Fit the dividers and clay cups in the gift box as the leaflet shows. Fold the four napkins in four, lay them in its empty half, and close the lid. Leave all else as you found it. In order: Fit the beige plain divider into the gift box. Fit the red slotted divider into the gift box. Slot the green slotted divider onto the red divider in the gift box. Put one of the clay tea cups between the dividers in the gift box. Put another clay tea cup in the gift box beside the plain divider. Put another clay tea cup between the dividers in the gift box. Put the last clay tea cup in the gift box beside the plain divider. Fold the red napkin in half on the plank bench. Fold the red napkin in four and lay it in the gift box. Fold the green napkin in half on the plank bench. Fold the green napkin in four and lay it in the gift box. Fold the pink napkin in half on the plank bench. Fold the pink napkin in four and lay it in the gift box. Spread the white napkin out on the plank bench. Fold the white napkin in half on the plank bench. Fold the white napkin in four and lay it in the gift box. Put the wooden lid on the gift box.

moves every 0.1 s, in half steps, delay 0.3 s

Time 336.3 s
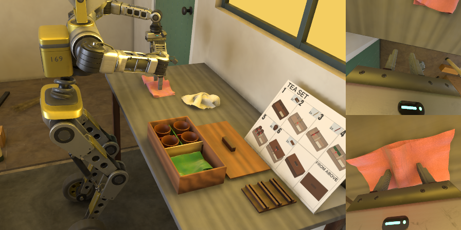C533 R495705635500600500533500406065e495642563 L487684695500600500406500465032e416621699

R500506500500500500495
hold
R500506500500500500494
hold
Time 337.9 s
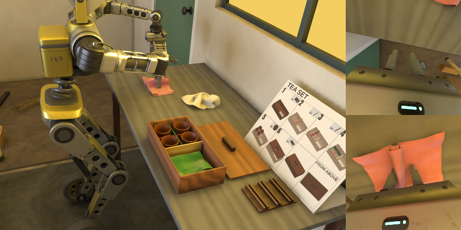C533 R494705635500600500534500406029e495642563 L487684695500600500406500465032e416621699

hold
hold
R500506500500500500495
hold
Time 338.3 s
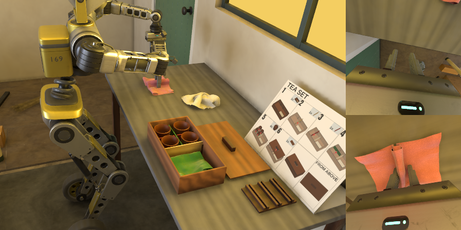C533 R495705635501600500534500406024e494642563 L487684695500600500406500465032e416621699

R501506498500500500495
hold
hold
R501506498499500502495
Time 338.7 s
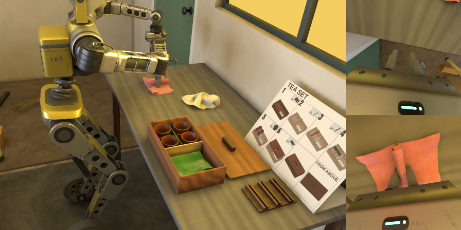C533 R494705635501600500534500406014e494642563 L487684695500600500406500465032e416621699

hold
hold
R500506500498500499497
hold
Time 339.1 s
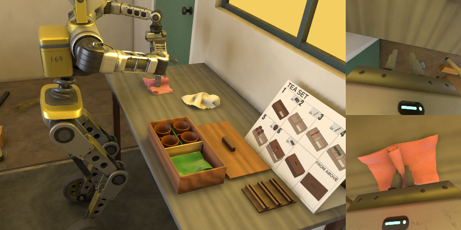C533 R495705635500600500534500406009e495642563 L487684695500600500406500465032e416621699

R500506500500500500504
R500506500500500500495
hold
hold
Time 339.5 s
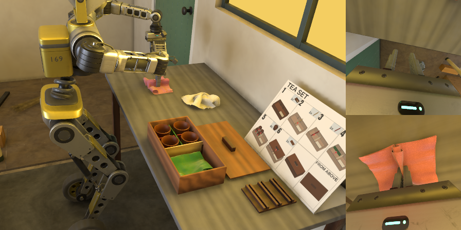C533 R495705635500600500534500406003e494642563 L487684695500600500406500465032e416621699

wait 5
R499504497
R499500497
R500494500
R500488500
R500482500
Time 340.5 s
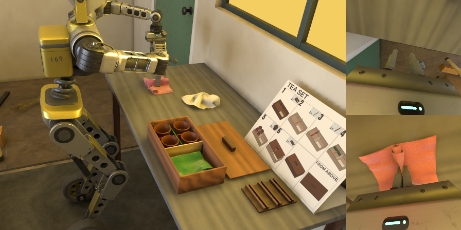C533 R494705635500600500534500406003e494642563 L487684695500600500406500465032e416621699

R501478498500502500500
R501478498
R500478500
R499478502
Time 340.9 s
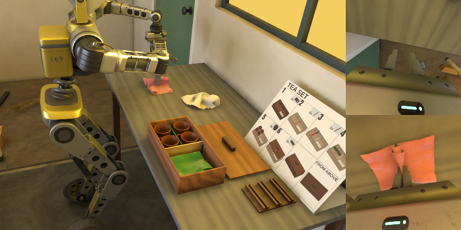C533 R494703635500600500534500406003e495641563 L488684695500600500406500465032e416621699

R499478502
R500480500
R500484500
R500490500
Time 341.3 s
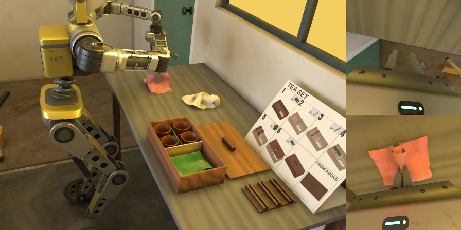C533 R494698635500600500533500406003e496639563 L488684695500600500406500465032e416621699

R500494500
R500496500
hold
hold
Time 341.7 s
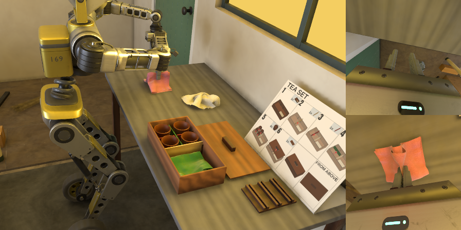C533 R494694635500600500533500406003e496637563 L488684695500600500406500465032e416621699

hold
R501496498
R501488498
R501478498
R499470496
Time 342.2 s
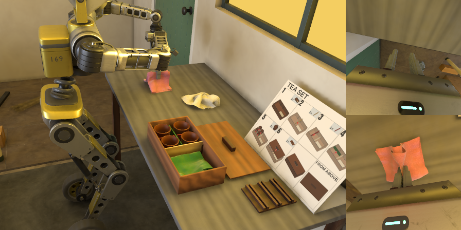C533 R494694635500600500533500406003e496636563 L488684695500600500406500465032e416621699

R500462494502500501500
R501458492
R501458484500496500500
R503458473500494500500
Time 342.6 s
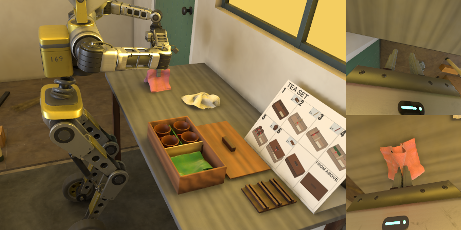C533 R494688634500600500533500406003e498633561 L488684695500600500406500465032e416621699

R506460458500490500500
R509462444499486502500e526492454
R511464432497484501500e527496440
R513464426500482500500
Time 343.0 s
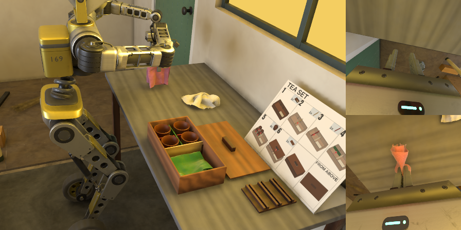C533 R495680630500600501535501406003e501630558 L488684695500600500406500465032e416621699

R513466424500480500500
R514470422497478501500e523466428
R517476421497476501500e519466422 Le501494498
R517480419500474500500
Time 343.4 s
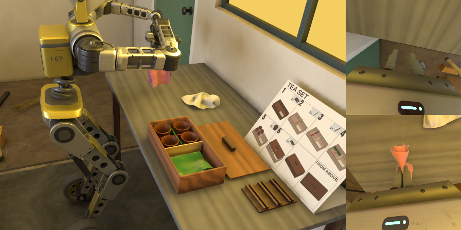C533 R497672616500600501546501411003e507628545 L488684695500600499406500465032e416621699

R522484419500472500500
R524492417497470501500
R524494419497468501500
R524492417500468500500
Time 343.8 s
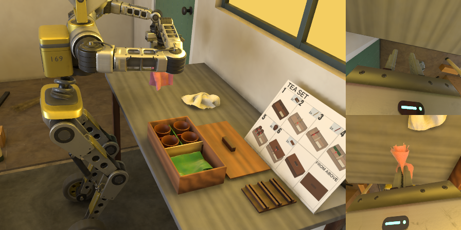C533 R501666599500600501561501421003e511623528 L488684695500600500406500465032e416620699

R524492417500470500500
R522494417500470500500
R524494419500468500500
R524492417500468500500
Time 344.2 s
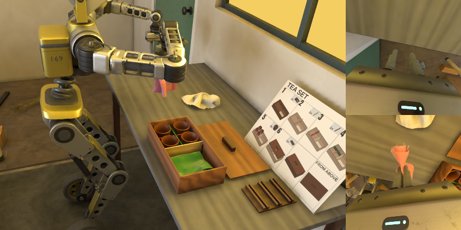C533 R507664578500600501580501440003e509623505 L488684695500600499406500465032e416620699

R527492416498468499500
R529494417498470499500
R533496416499470502500
R540496414500470500500
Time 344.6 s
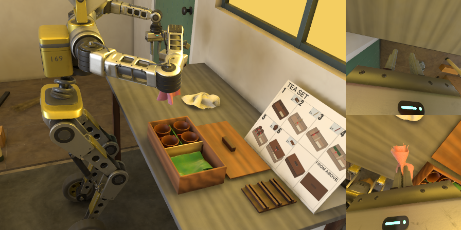C533 R511663562500600501590501457003e505623492 L488684695500600499406500465032e416620699

R545498414500472500500
R546500414498472499500
R547500413498472499500
R547498413500472500500
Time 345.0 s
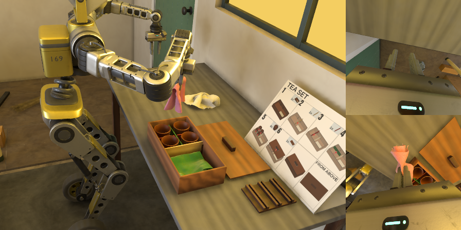C533 R519661544500600501598501479003e497623477 L488684695500600499406500465032e416620699

R548498411500472500500
R548498411500472500500
R548500415500472500500
R548500417499472497500
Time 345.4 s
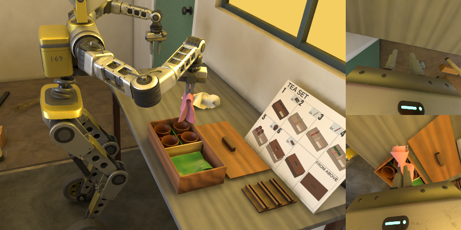C533 R529661525499600501600501499003e488623467 L488684695500600500406500465032e416620699

R547504419499476497500
R546506421500480500500e496494494
R548512428500484500500e503496503
R548514434499486497500e507498505
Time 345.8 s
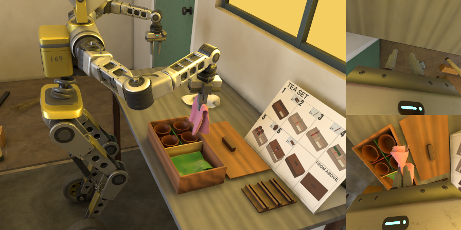C533 R540661505499600501598500520003e484623463 L488684695500600500406500465032e416620699

R545520444498490499500
R540524450498492499500
R534534463500494500500
R526540473500496500500
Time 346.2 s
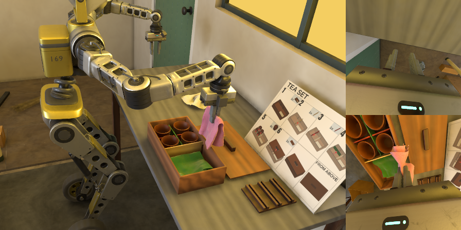C533 R551664487500600501594500533003e485622464 L488684695500600500406500465032e416620699

R517542487
R506542496
R493538495
R482532492501500498500
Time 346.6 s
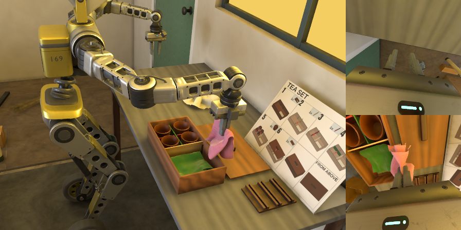C533 R558672480499600501593501536003e488624467 L488684695500600500406500465032e416620699

R470524488
R465520486
R462518487
R462518487
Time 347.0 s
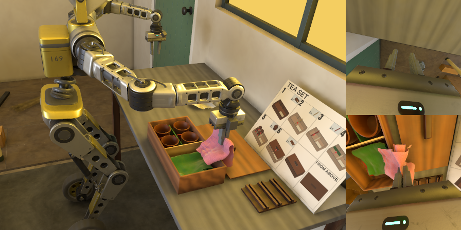C533 R557679479500600500593500536003e486626465 L488684695500600500406500465032e416620699

R463518485
R463520485
R465522486
R467522486
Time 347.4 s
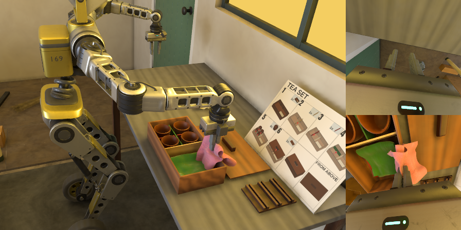C533 R549683476500600501593500536003e478625459 L488684695500600500406500465032e416620699

R470524490
R472524490
R472522488
R472520488
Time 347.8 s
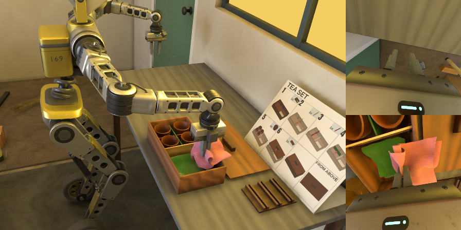C533 R541688473500600501593500536003e471624455 L488684695500600500406500465032e416620699

R472516490
R474514491
R478514490
R482512492
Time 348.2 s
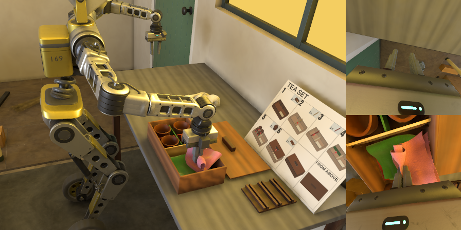C533 R535693470500600501593500536003e466623452 L488684695500600500406500465032e416620699

R485508495
R491504497
R496502499
hold
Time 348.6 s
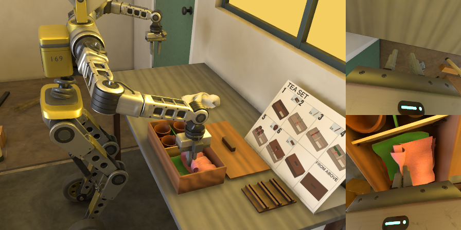C533 R530696468500600501593500536003e462621451 L488684695500600500406500465032e416620699

hold
R500502500
R498502499
R499504497
R499506497498498499500
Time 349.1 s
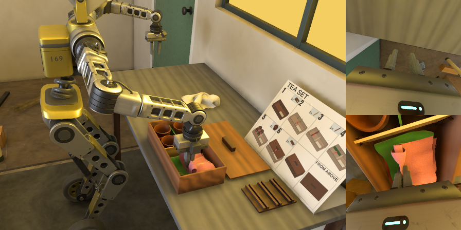C533 R528696468500600501593500536003e461621451 L488684695500600500406500465032e416620699

R498506499
hold
R498500499
hold
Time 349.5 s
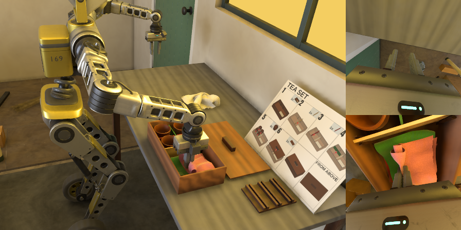C533 R528697468500600500593500537003e461621450 L488684695500600500406500465032e416620699

hold
hold
R496500499500500500510
R494500498500500500513
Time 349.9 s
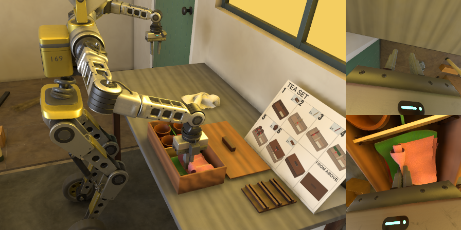C533 R528697468500600500593500537003e461621450 L488684695500600500406500465032e416620699

R492500497
R492500497500500500507
R493500495
R493500495500500500507
R492500497
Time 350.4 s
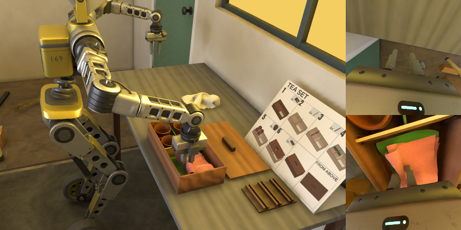C533 R527697467500600500593500537016e460620450 L488684695500600500406500465032e416620699

R492500497
hold
R498500499
hold
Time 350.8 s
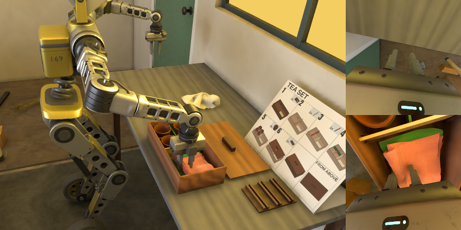C533 R525697466500600500593500537030e459619450 L488684695500600500406500465032e416620699

hold
R498500499
R496502499
R492502497
R489500496
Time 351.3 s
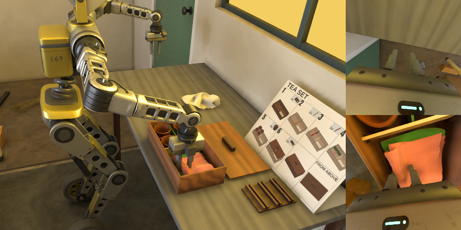C533 R524697466500600500593500537030e458619449 L488684695500600500406500465032e416620699

R487494495
R489490496
R492482497
R494474498
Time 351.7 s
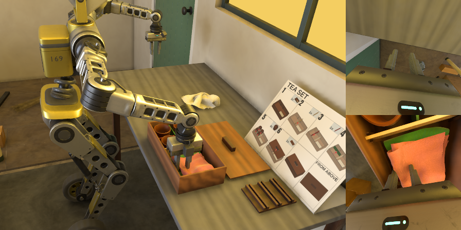C533 R522698465500600500593500537030e457618449 L488684695500600500406500465032e416620699

R496466499
R500462500
R504456501
R504454501
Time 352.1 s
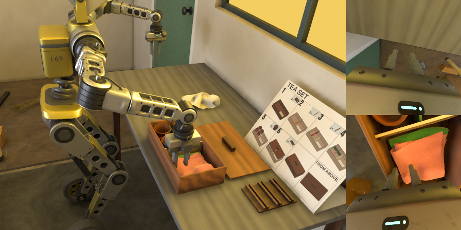C533 R521693465500600500593500537030e454617448 L488684695500600500406500465032e416620699

R502458501
R502464501
R502474501499502502500
R502484501
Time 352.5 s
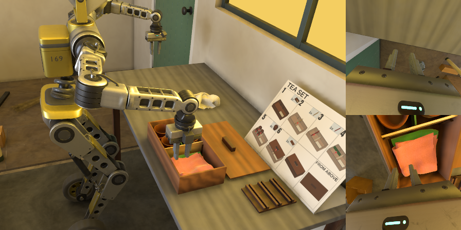C533 R521683465501600500593500537030e452616448 L488684695500600500406500465032e416620699

R502492501500500500500
hold
hold
hold
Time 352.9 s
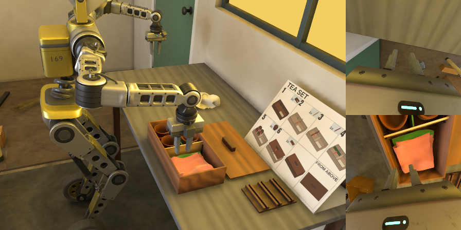C533 R521678465500600499593500536030e452616448 L488684695500600500406500465032e416620699

R501498511 L503498491
R500494523 L510498476
R501490539 L521496458
R499486552500500500503 L530496443
R499484570 L536494426502498501500
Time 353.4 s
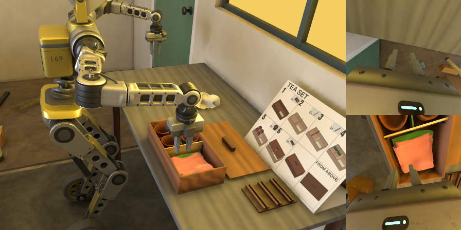C533 R521678466500600500593500536030e452616448 L488684694500600500406500465032e416620699

R502482581 L540494416
R507486585502500501500 L542494415
R510490586 L541496417
R515496590 L538500420e557494471
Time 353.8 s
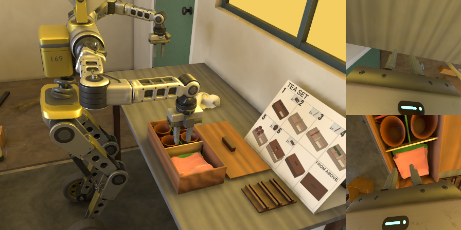C533 R521675477500600499593500536033e455617449 L494683682500600500407500464032e424620697

R519500593 L538504422
R522504594 L539504425
R522506594e572520544 L539504425
R524506595 L536504426
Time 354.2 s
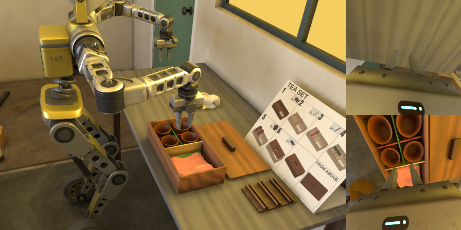C533 R523673497500600500593500536033e466622453 L503682664500600501407500464032e437619691

R525506593 L537504424
R525508593 L538506426
R525508593 L538506426
R524508591 L534506431e545502448
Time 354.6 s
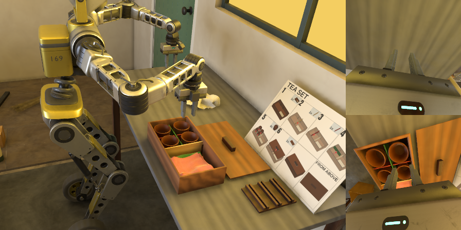C533 R529673517500600500593500536033e483627463 L511683647500600501407500464032e449620682

R526510585 L533506435e539500448
R527516575 L530506443e535502449
R527518569 L527510448
R530518565 L523510451
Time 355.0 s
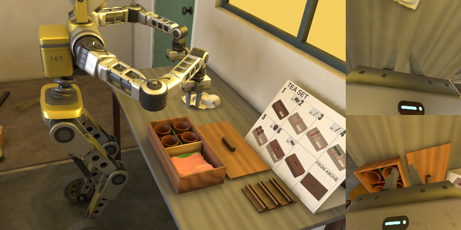C533 R534675538499600500593501536033e496631477 L519685631499600500407500464032e460621671

R529520563 L522510455
R526520553 L522510461
R520516545 L517508468
R515510531 L513506475
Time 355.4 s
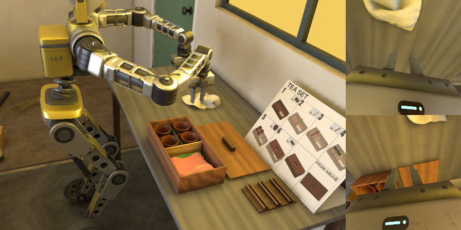C533 R540679554499600500593501536033e504634492 L525686619499600500407500464032e467623660

R510506520 L507504486
R505504510 L505502493
hold
R500500500
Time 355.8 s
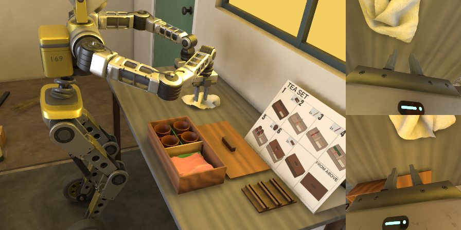C533 R545683564499600500593501536033e508635503 L529688611499600500407500464032e470625651

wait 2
L500504500
L501508496
L505516493
L507522492
